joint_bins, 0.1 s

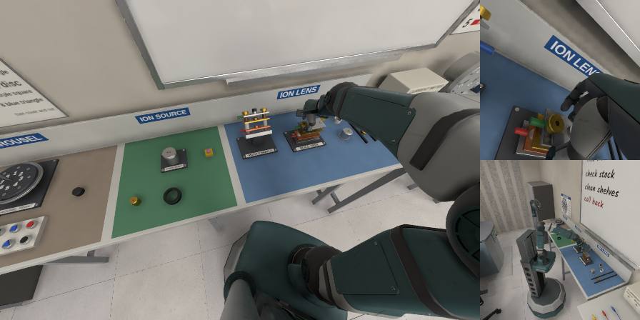R joints -16 -1 120 23 0, 515 141 89, 2 1 -100, 96 27 2, 20, tips 10 22 107, 17 71 108, 6 44 74. Torso joints 460. Base. Head 23 58. Camera 3 197 547, 49 21 -85, 38 -92 0

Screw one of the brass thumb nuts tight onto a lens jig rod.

128 124 132 127 120 49 128 128 128 128 128 128 128 128 128 128 128 128 128 128 128
